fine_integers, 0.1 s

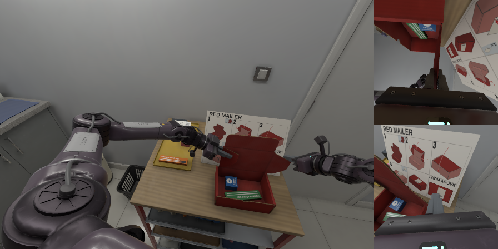R 731 3 1050, 43 64 -64, 84 -55 1, 0. L 597 209 1035, 45 -79 -42, 87 50 1, 8. Base. Head 40 38. Camera 121 58 1570, 60 51 -62, 64 -76 0
73051,294,105042,-22210,-12071,-10535,0,59670,20927,103513,10420,17847,-6565,790,0,0,0,7007,6609

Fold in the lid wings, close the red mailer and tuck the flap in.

70763,-822,104102,-22281,-12118,-10409,7,59763,20989,103440,10291,17957,-6601,469,-12,0,-5,6984,6613
